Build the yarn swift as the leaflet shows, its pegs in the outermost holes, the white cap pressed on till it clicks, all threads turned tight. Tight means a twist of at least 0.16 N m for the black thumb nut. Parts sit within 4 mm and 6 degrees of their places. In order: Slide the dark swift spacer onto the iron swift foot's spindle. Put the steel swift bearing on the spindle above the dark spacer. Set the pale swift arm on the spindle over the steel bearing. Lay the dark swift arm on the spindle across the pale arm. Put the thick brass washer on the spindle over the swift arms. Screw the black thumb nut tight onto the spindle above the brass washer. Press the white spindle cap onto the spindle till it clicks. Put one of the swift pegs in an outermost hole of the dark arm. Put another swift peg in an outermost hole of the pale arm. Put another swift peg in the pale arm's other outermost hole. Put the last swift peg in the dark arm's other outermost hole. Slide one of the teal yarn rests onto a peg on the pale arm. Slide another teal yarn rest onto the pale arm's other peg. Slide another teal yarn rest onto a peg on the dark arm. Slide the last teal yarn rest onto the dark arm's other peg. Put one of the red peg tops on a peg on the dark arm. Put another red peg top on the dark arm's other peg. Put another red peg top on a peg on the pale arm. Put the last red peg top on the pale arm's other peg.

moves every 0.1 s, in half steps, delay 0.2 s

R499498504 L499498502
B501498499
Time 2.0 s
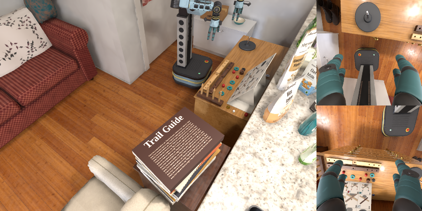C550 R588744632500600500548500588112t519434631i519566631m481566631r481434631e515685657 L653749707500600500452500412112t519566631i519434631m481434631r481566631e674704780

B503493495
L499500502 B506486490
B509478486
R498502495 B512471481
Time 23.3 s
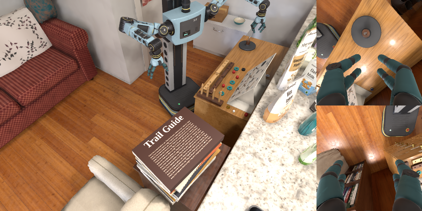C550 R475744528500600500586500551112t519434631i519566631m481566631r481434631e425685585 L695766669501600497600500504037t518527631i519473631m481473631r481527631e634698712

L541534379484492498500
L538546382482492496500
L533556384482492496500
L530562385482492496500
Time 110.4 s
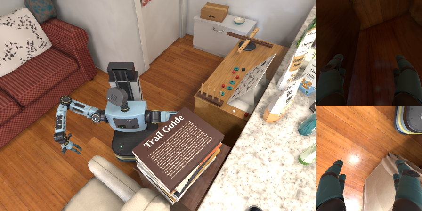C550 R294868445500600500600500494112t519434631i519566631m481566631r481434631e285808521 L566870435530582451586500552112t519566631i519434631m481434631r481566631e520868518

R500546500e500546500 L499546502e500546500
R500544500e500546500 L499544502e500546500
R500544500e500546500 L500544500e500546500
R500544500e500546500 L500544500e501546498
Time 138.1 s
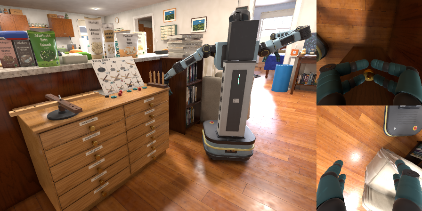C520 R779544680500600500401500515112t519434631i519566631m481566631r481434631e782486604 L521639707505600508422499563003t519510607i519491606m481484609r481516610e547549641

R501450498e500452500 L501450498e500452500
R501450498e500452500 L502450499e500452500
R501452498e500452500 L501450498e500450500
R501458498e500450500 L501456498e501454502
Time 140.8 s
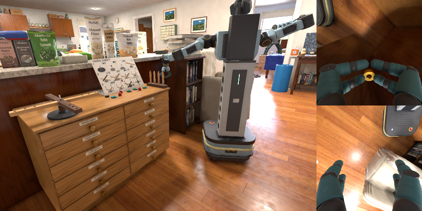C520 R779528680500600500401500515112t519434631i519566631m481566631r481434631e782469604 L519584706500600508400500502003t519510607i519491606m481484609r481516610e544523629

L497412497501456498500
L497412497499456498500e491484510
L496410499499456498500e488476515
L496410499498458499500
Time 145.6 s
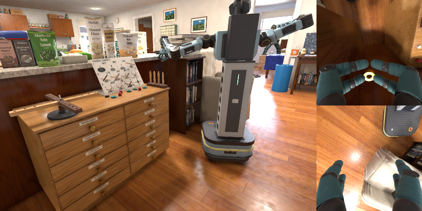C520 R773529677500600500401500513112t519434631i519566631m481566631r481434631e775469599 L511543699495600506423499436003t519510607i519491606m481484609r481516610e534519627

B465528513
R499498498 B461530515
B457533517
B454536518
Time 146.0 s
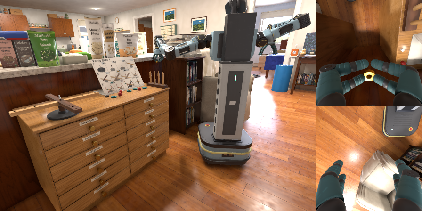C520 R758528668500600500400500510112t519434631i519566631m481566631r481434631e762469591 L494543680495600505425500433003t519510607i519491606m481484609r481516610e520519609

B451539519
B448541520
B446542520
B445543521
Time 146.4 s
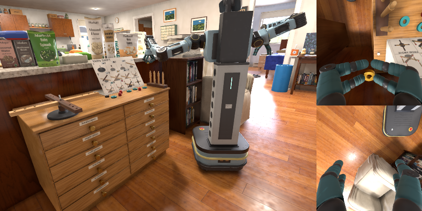C520 R736528656500600500400500504112t519434631i519566631m481566631r481434631e744469578 L472543652494600505429500429003t519510607i519491606m481484609r481516610e501519581

B444543522
B443544522
B443545521
B443544521
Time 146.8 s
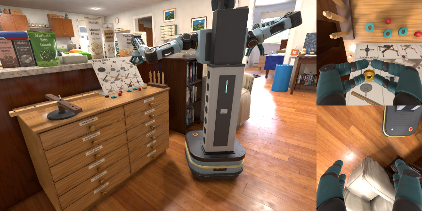C520 R711528639500600500400500497112t519434631i519566631m481566631r481434631e724469562 L448543618494600505434500425003t519510607i519491606m481484609r481516610e481519549

B444543522
B445543521
B447542520
B449539519
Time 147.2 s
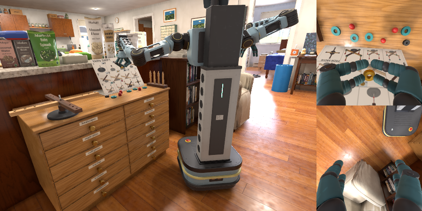C520 R687528620500600500400500491112t519434631i519566631m481566631r481434631e705469544 L426543582494600505439500421003t519510607i519491606m481484609r481516610e464519516

B452537519
B455535517
B459533516
B463529514
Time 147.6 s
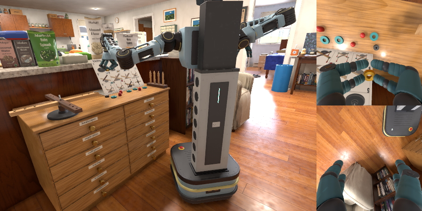C520 R666528601500600500401500485112t519434631i519566631m481566631r481434631e690469528 L408543549494600504444500417003t519510607i519491606m481484609r481516610e451519486

B467526513
B471523511
B475520509
B480516508
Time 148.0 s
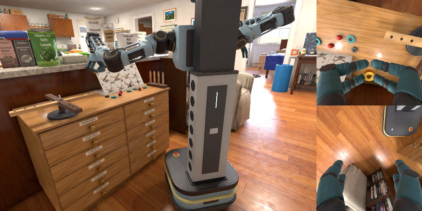C520 R652528588500600500402500481112t519434631i519566631m481566631r481434631e680469516 L397543524493600504448500415003t519510607i519491606m481484609r481516610e442519464

B486511506
B491507504
hold
hold
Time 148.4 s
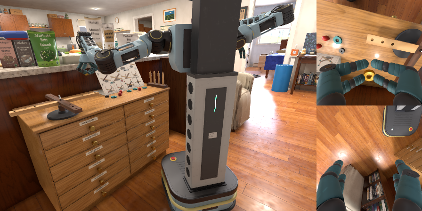C520 R646528580500600500402500479112t519434631i519566631m481566631r481434631e675469510 L391543511493600504449500414003t519510607i519491606m481484609r481516610e439519454

hold
hold
hold
hold
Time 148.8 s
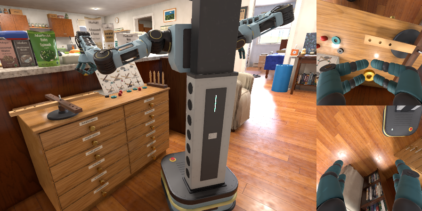C520 R646528581500600500402500479112t519434631i519566631m481566631r481434631e675469510 L391543511493600504449500414003t519510607i519491606m481484609r481516610e439519454

hold
hold
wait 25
L489500495500498500500
L472500489500494500500
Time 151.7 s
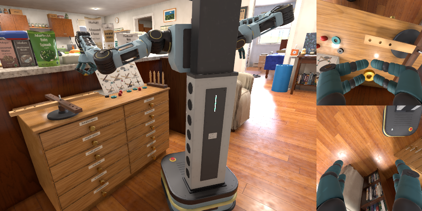C520 R645528580500600500402500479112t519434631i519566631m481566631r481434631e675469510 L391543511493600504449500414003t519510607i519491606m481484609r481516610e439519454

L450504477500490500500
L433508464500484500500
L419508446499478502500
L409506429499474502500
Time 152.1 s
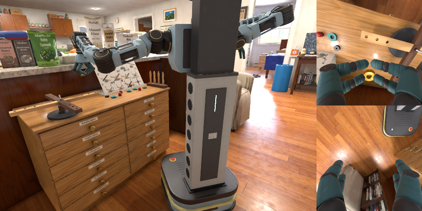C520 R645528580500600500402500479112t519434631i519566631m481566631r481434631e675469510 L383544508494600503454500411003t519510607i519491606m481484609r481516610e437517456

L414504411499470502500
L424504397499470502500
L441512385499470504500
L459522380499470504500e509500480
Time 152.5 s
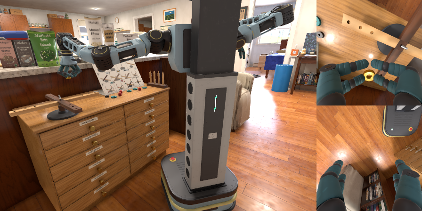C520 R645528580500600500402500479112t519434631i519566631m481566631r481434631e675469510 L367545494494600503470501405003t519510607i519491606m481484609r481516610e435513458

L478534389497472503500
L488542404497474503500
L494544430498480501500
L493540455498486501500
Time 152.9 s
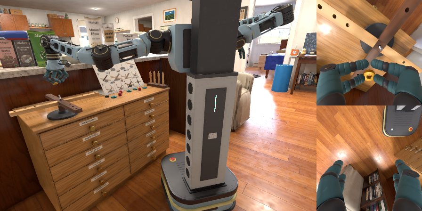C520 R645528580500600500402500479112t519434631i519566631m481566631r481434631e675469510 L361551474493600502487501401003t519510607i519491606m481484609r481516610e437514455

L496526476498492501500
hold
L501500496499498502500
hold
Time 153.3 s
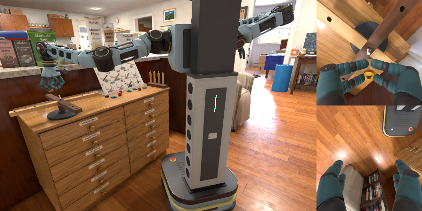C520 R645528580500600500402500479112t519434631i519566631m481566631r481434631e675469510 L360556468493600501494500400003t519510607i519491606m481484609r481516610e438516454

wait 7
L502498499
hold
hold
L502498501
hold
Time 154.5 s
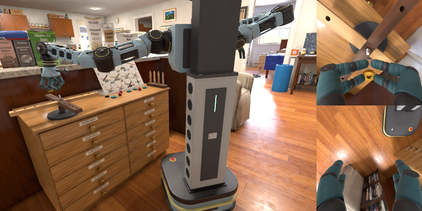C520 R645528580500600500402500479112t519434631i519566631m481566631r481434631e675469510 L360556468492600500494500400003t519510607i519491606m481484609r481516610e438516454

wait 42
L519502499
L537508499499500498500
L549512501497500497500
L549512503497500495500
L539512502
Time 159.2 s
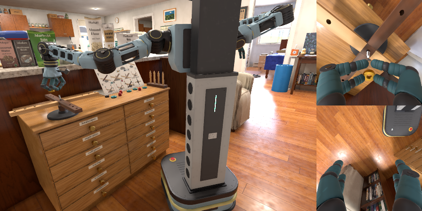C520 R645528580500600500402500479112t519434631i519566631m481566631r481434631e675469510 L364557468492600500494499400003t519510607i519491606m481484609r481516610e441520450

L527512501
L514512502
L506512500
L502512501
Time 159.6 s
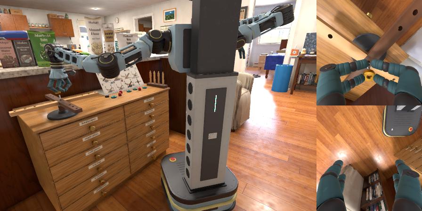C520 R645528580500600500402500479112t519434631i519566631m481566631r481434631e675469510 L370560468494600498494498400003t519510607i519491606m481484609r481516610e445523447

L502512501498500499500
L502512501
L501512498
L501510498
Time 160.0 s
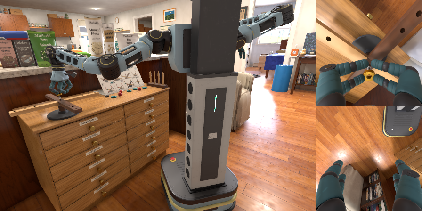C520 R645528580500600500402500479112t519434631i519566631m481566631r481434631e675469510 L371562468495600498494498400003t519510607i519491606m481484609r481516610e445524447

L501510498
L502510501
L502512501
L502512501
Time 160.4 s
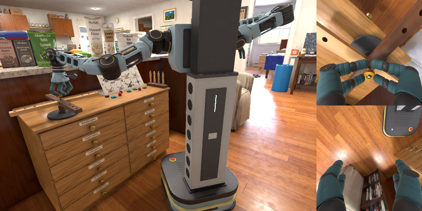C520 R645528580500600500402500479112t519434631i519566631m481566631r481434631e675469510 L371564468495600498494497400003t519510607i519491606m481484609r481516610e445525447

L500512500
L500510500
L501510498
L502512499
